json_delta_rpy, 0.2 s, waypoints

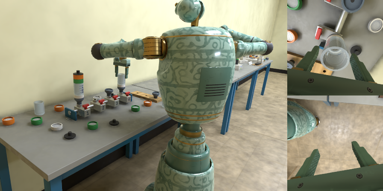R 318 -400 318, 0 0 -100, 74 -68 0, 73. L 512 261 192, 0 0 -100, 79 62 -1, 70. Base. Camera -957 713 542, 88 -38 -30, -38 -92 5

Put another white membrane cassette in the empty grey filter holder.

{"right": {"position": {"x": -0.1, "y": -0.2, "z": 0.0}}, "left": {"position": {"x": 0.7, "y": 2.4, "z": 24.5}}}
